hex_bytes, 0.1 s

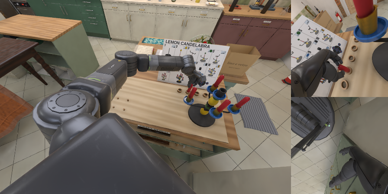R 246 717 -246, -47 48 -74, 42 86 30, 96, tips 15 -12 123, 24 105 124, 6 106 125, -10 40 66, -21 39 60. L 307 532 495, 0 100 -1, -86 0 -51, 24, tips 15 -29 124, 24 -67 125, 6 -68 125, -10 -40 65, -21 -39 59. Base. Head 44 53. Camera 1452, 0 80 60, 100 0 0

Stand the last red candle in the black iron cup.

800800800800800800000800800800800800800800800800800800800800800800802800817800800800E99800800800800827801800831805800800800800800800800800800800800
